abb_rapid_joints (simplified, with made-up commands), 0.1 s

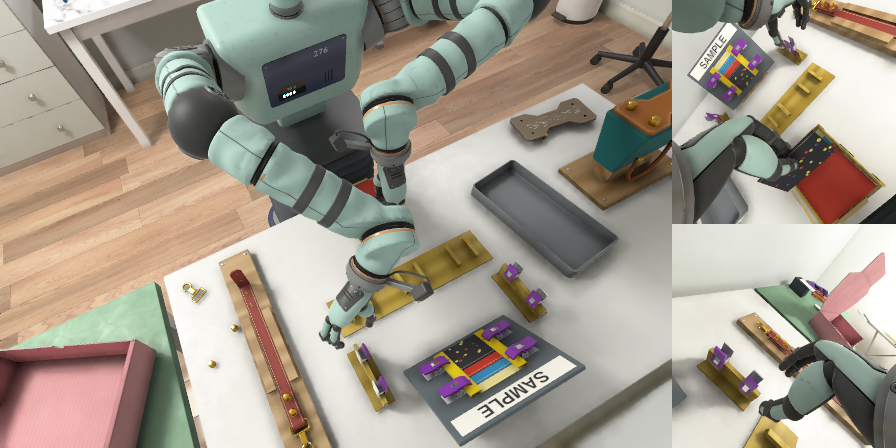R joints 126 31 -126 72 131 -96 173, 637 -161 102, 14 3 -99, 8 -100 -2, 46, tips 13 10 105, 17 69 105, 3 69 106. L joints 122 43 -91 104 128 -89 111, 446 1 151, -49 0 -87, -87 0 49, 0, tips 13 -34 104, 18 -43 105, 3 -45 104. Torso joints 157. Base. Camera 833 -218 735, -53 17 -83, 44 89 -10
T_ROB_R: MoveAbsJ [125.6,31.3,-125.7,71.7,130.7,-95.8,173.2], v10, fine, tool0;
T_ROB_R: g_MoveTo 46.5;
T_ROB_R: Set_thumb [13.0,10.1,104.6];
T_ROB_R: Set_index [17.5,68.9,105.3];
T_ROB_R: Set_middle [3.1,69.3,105.6];
T_ROB_L: MoveAbsJ [121.7,42.9,-91.2,104.4,128.3,-89.5,111.3], v10, fine, tool0;
T_ROB_L: g_MoveTo 0.0;
T_ROB_L: Set_thumb [12.8,-34.4,104.0];
T_ROB_L: Set_index [17.9,-43.3,104.5];
T_ROB_L: Set_middle [3.0,-44.7,104.5];
Set_torso [157.3];
Set_base [0.0,0.0,0.0];

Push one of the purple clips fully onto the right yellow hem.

T_ROB_R: MoveAbsJ [128.1,27.0,-132.8,68.6,136.8,-92.4,173.1], v300, fine, tool0;
T_ROB_R: g_MoveTo 46.9;
T_ROB_R: Set_thumb [13.1,9.8,104.6];
T_ROB_R: Set_index [17.4,69.1,105.3];
T_ROB_R: Set_middle [3.2,69.4,105.5];
T_ROB_L: MoveAbsJ [123.3,43.5,-91.5,110.6,128.1,-88.0,116.2], v300, fine, tool0;
T_ROB_L: Set_thumb [14.5,-45.5,99.8];
T_ROB_L: Set_index [17.0,-35.7,101.1];
T_ROB_L: Set_middle [3.3,-41.8,102.9];
Set_base [0.0,-0.2,0.0];
